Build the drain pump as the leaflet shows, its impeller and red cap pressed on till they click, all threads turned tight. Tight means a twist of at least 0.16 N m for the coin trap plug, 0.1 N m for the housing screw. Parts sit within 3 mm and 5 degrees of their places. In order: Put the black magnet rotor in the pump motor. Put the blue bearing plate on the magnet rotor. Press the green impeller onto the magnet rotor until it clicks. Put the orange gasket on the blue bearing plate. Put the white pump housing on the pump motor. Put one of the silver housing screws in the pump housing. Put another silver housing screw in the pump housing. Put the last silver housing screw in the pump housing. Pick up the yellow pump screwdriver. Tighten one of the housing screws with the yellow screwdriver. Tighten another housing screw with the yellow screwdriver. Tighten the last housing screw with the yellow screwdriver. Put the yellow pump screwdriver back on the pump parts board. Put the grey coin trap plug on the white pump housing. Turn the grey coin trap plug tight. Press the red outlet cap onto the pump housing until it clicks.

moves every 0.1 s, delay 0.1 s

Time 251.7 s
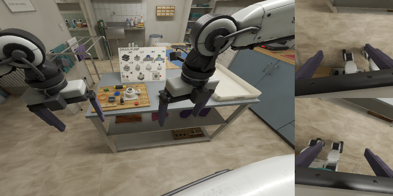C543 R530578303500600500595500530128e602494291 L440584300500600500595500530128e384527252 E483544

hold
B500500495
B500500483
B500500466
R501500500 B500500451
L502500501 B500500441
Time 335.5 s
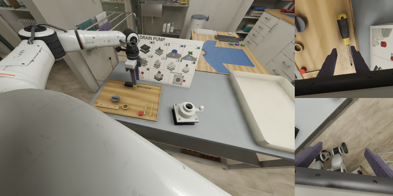C552 R602568243500600500547501412128e623519172 L480615373501600499524501597042e419536331 E532552

L496503503e501497501
hold
hold
hold
L500506501500499500500
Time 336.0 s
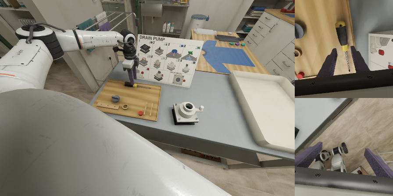C552 R602568243500600500547501412128e623519172 L477616375500600500523500597042e418536330 E532552

L500513502500498500500
L500521502500497500500
L500525501500497500500
L500521500
L500515500
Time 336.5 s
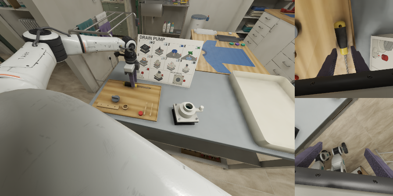C552 R602568243500600500547501412128e623519172 L477624376500600500519500598042e420539331 E532552

L500507500
hold
L500500500
hold
R500500500499500500460 L500500500500500500460
R500500500499500500460 L500500500500500500460
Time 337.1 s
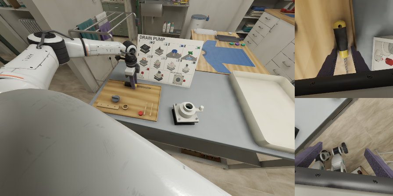C552 R602568243500600500547501412128e623519172 L477628376500600500519500598042e421540331 E532552

R500500500500500500460 L500500500500500500460
R500500500500500500460
R500500500500500500466
L500500500500500500490
L500500500500500500490
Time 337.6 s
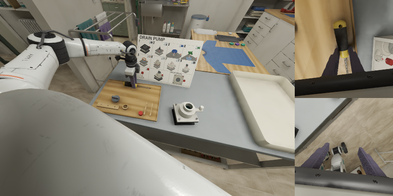C552 R602568243500600500547500412078e623518173 L477628376500600500519500598027e421540331 E532552

L500500500500500500490
L500498500
L500491500
L501481499
L505467492
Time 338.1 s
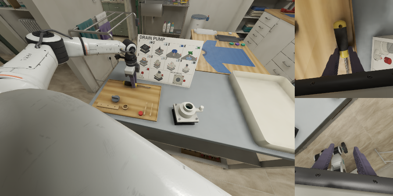C552 R602568243500600500547500412058e623518173 L477626376500600500519500598027e420540331 E532552

L511458484
L516461475498497501500
L518471469494494503500
L515481472489489506500
L511489477485484508500
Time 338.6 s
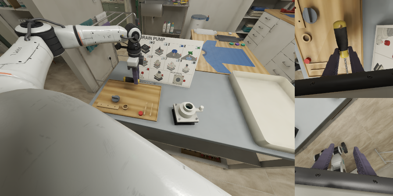C552 R602568243500600500547500412058e623518173 L485607364497600495512506599027e420534331 E532552

L509492479484482509500
L509492478484481509500e529499507
L510493478484481509500e527499505
R499500501 L510493479484481509500
R494497505 L511493479483482509500
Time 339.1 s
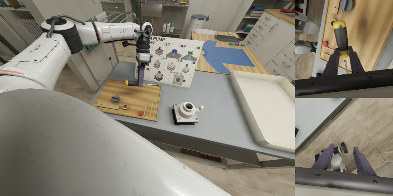C552 R602568243500600500547500412058e623518173 L490603352489592461474535590027e435533335 E532552

R487495511500499500500 L511493478483482509500
R476496521500498500500 L512493478484481509500
R466497530501497500500e499471536 L512494479484481509500
R460497535501496500500e495467545 L512494480484482509500
R457499537500496500500e493470550 L513494480484482509500
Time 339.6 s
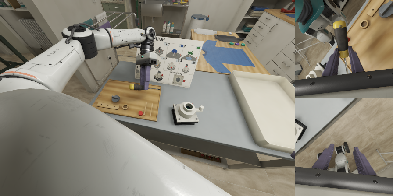C552 R592567252500600500550500413058e623510184 L496599341493575434441550563027e446538336 E532552

R456500537500496501500e488474553 L514494480484481509500
R457500537501496501500e484478552 L514494480483481509500
R457500538501496501500e481482551 L514494480483481508500
R456500538501496501500e477485551 L514494481484481509500
R457500538501496500500e473488549 L514494482484481509500
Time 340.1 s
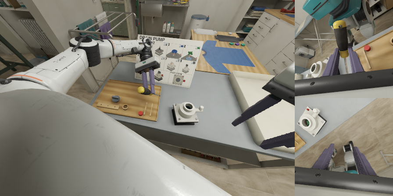C552 R566567274500600499557499418058e615496213 L504596329512548413415551516027e446545335 E532552

R457499538501496500500e470492547 L515494483484481509500
R457499537501496501500e468495545 L515495483483481509500
R457500537501496501500e466498542 L515495483483481509500
R457500538501496501500e463501540 L515496484484481509500
R457500538501496500500e460503537 L515496485484482509500
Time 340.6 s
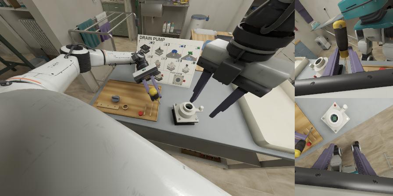C552 R542567294500600499563499422058e597491240 L513593319538523411410532470027e435551333 E532552

R459499536501496500500e460505533 L516496485484482509500
R463500533501496501500e462507528 L515497485484481508500
R472500526501497501500 L514498487485482508500
R482500517501498500500 L511498489488485507500
R493499508 L506499494493492504500
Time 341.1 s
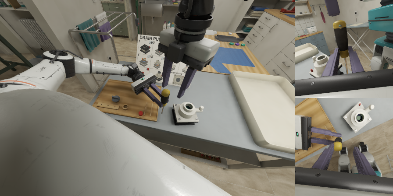C552 R522567310500600499568499427058e576495257 L521591311565507424424504435027e421554329 E532552

L502500498
R501499501
hold
hold
R500500500 L500500500500500500500
R500504501
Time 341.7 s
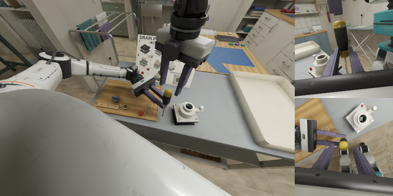C552 R521566312500600500568500427058e573495258 L522591310568505427427500432027e418554328 E532552

R499511502
R499520501
R500530500
R500531500
R500524500
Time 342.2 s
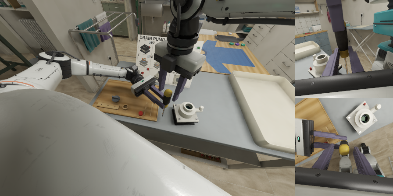C552 R521577312500600500568500427058e574499260 L522591310568505427427500432027e417554328 E532552

R500514500
hold
R500501500
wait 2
R500500500500500500460
R500500500500500500460
R500499500500500500460
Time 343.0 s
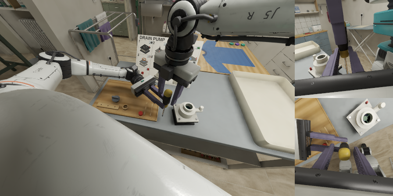C552 R521582312500600500568500427058e574502261 L522591310568505427427500432027e417554328 E532552

hold
R500500500500500500460
R500500501500500500490
R500500501500500500490
R500500500501500500490
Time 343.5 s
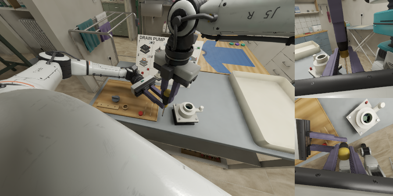C552 R521582312500600499568499427029e574502261 L522591311568505427427500432027e417554328 E532552

hold
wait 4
L500500499500500500523
hold
hold
hold
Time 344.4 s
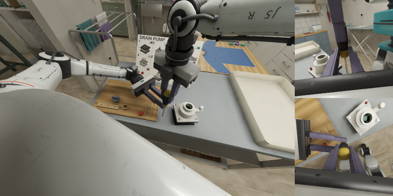C552 R521582312500600500569500427029e575502261 L522591311568505427427500432027e417554327 E532552

L500500500
R500500500
L498500503
L494500507
R500495500499496500500 L489500513
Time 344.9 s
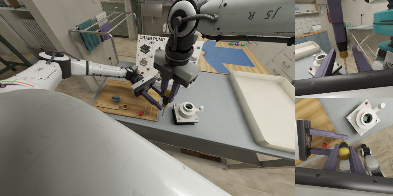C552 R521582312500600500568500427029e575502261 L522591311568505427427500432050e417554327 E532552

R501487501500490500500 L483500519
R509479506500480500500 L482500519
R522473515500468500500e507500497 L486500514
R532477523500460500500e508505499 L493500508
R539488529500458500500e507512503
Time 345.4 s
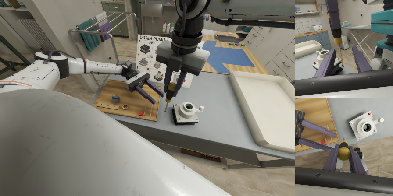C552 R526573316500600500587500451029e577501260 L514591319568505427427500432050e416553327 E532552

R536499526500464500500
R524506517500474499500 L500500500
R512507508501485499500
hold
hold
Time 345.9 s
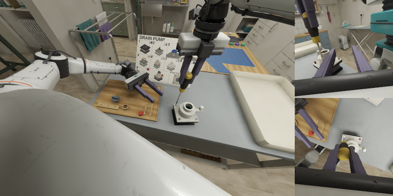C552 R541572327500600500600500506029e579507262 L513591320568505427427500432050e416553327 E532552

hold
hold
R500500500
R500502500
R499507500
R499510500
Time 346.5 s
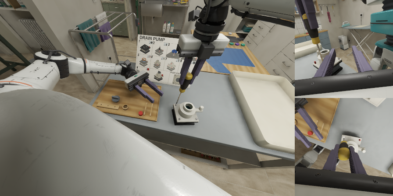C552 R541573327500600500600500507029e579508262 L513591320568505427427500432050e416553327 E532552

R500510500
R500507501500512500500
R500506501500534500500
R500506501500550500500
R500506501500555500500e497493498
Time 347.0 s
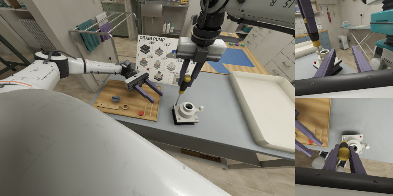C552 R541576327500600500596500473029e579508263 L513591320568505427427500432050e416553327 E532552

R501505500500556501500e496491499
R501505500500556501500
R500505500500556500500
R500505500500556500500
R501505500500556500500
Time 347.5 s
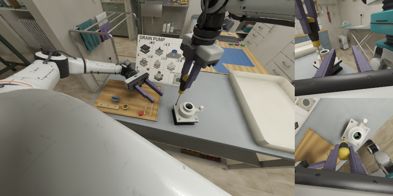C552 R541576327500600500524500403029e577504262 L513591320568505427427500432050e416553327 E532552

R501505500500555500500e494491498
R500505500500555500500e493490498
R500505500500556500500e493491498
R500505500500556500500
R500505499500556500500
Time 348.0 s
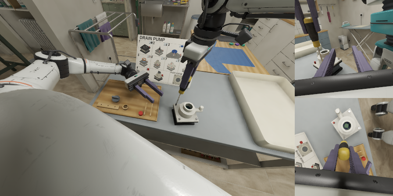C552 R541576327500600500427500431029e574499260 L513591320568505427427500432050e416553327 E532552

R500505499500556500500
R500505499500556500500
R499505500499556499500
R499505500499555499500e493497500
R500505499500555500500e500500500
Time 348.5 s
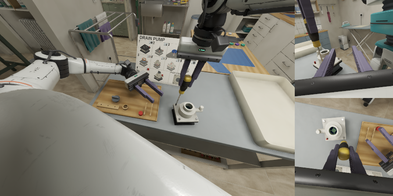C552 R541576327500600500405500530029e570494259 L513591320568505427427500432050e416553327 E532552

R500505499500556500500e503502501
R499505500500556500500e499501501
R499505500499556500500e499502501
R499505500499556500500e499502501
R500505500500556500500e500501501
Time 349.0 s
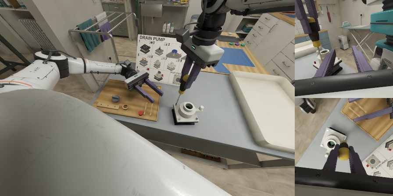C552 R541576327500600500479500598029e570494259 L513591320568505427427500432050e416553327 E532552

R500505500500543500500e499501501
R500505500499520500500
hold
R500505499500501500500
hold
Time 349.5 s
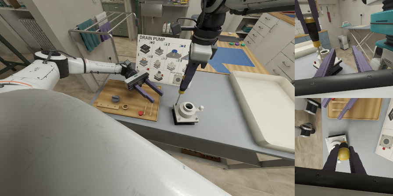C552 R541576327500600500528500596029e569494259 L513591320568505427427500432050e416553327 E532552

hold
R499498500
R498493500499496500500
R498490500500476500500
R499492499500454500500
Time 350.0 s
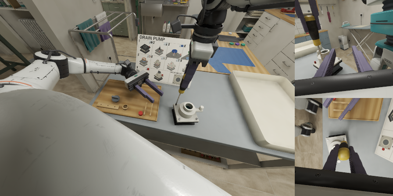C552 R540574326500600500521500598029e569493258 L513591320568505427427500432050e416553327 E532552

R500496499500445500500
R501499500500444500500
R502500499500444500500
R502500499500444500500
R501500500500444500500
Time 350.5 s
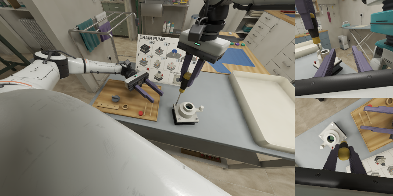C552 R540572326500600500426500568029e574498259 L513591320568505427427500432050e416553327 E532552

R501500500500443500500e506507502
R501500500500443500500
R501500500500444500500
R501500501500444500500
R501500501500443500500
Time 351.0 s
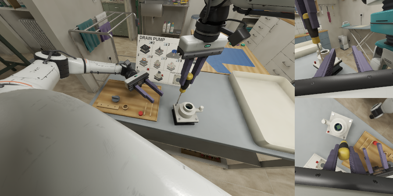C552 R541573326500600500406500467029e578503261 L513591320568505427427500432050e416553327 E532552

R501500501500443500500
R500500501499443500500e501507502
R500500502499444500500
R499500502500444500500
R499500501500443500500
